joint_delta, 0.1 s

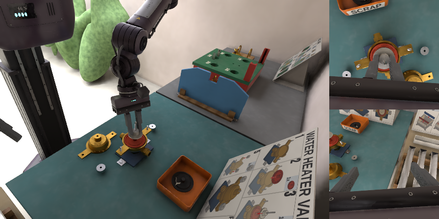R joints -22 127 -44 144 39 -18 -103, 385 -270 194, 74 30 -60, 42 -91 6, 110. L joints 91 29 -110 105 -59 -20 -39, 489 54 109, 31 -12 -94, -37 -93 0, 21. Torso joints 745. Base. Camera 799 -279 548, -42 68 -61, 80 59 11

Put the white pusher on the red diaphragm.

R500500501499499500501500 L493498496494508495494494 B500500500
